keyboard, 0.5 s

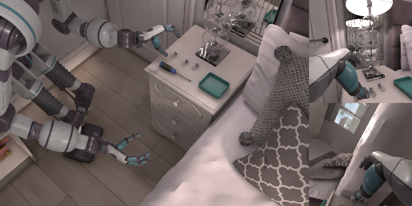R -99 1411 719, 91 -3 40, 40 10 -91, 95, tips 22 -1 154, 34 113 155, 9 117 154. L 56 1203 1201, 69 72 -5, -55 48 -68, 95, tips 22 0 153, 34 -113 155, 9 -117 154. Base. Camera 2018, -2 82 57, 100 3 0

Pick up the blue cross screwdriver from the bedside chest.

R> d29 f24 w79 i1 q8 j1 x37 thumb 0 16 0 index 0 -11 0 middle 0 -18 0 L> a9 f4 s20 k1 q3 j12 x40 thumb 0 -17 0 index 0 17 0 middle 0 18 0
